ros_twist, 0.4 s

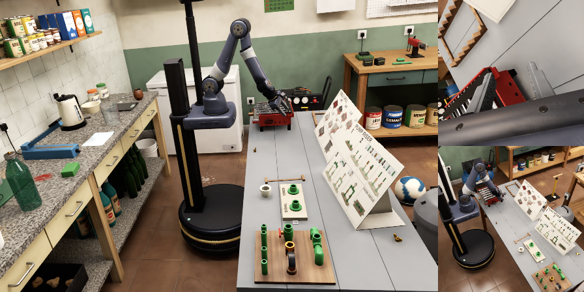R 481 -7 169, 52 25 -82, -28 -85 -44, 48. Base. Camera 405 -1937 914, -16 88 -44, 99 13 -10

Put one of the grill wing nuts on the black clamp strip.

twist: {linear: {x: -0.030, y: -0.092, z: -0.023}, angular: {x: 0.07, y: 0.19, z: -0.70}}
gripper: {position: 0.048}
cmd_vel: {linear: {x: 0.000, y: 0.000}, angular: {z: 0.000}}
